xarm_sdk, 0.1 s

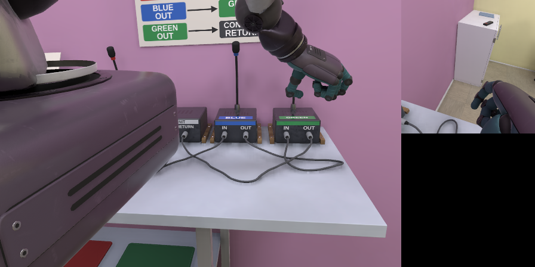R 559 -238 174, 47 4 -88, 10 -99 2, 33, tips 15 13 109, 15 80 111, 7 43 74, -10 40 66, -21 39 59. Base. Camera -139 -214 328, 90 30 -32, 30 -95 -5
arm.set_servo_cartesian([558.6, -238.3, 173.8, 179.0, -28.1, 6.5])
arm.set_gripper_position(296)
arm.move_thumb(15.2, 13.4, 109.1)
arm.move_index(15.5, 80.2, 110.7)
arm.move_middle(6.6, 43.5, 74.1)
arm.move_ring(-9.6, 40.3, 65.8)
arm.move_little(-21.0, 38.8, 59.2)
base.move(0.0, 0.0, 0.0)

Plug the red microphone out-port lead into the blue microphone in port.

arm.set_servo_cartesian([553.8, -248.3, 180.2, 179.8, -27.9, 6.3])
arm.move_thumb(14.8, 13.7, 108.9)
arm.move_index(15.5, 80.2, 110.8)
arm.move_middle(6.6, 43.6, 73.3)
arm.move_ring(-9.6, 40.4, 65.4)
arm.move_little(-21.3, 39.0, 58.3)
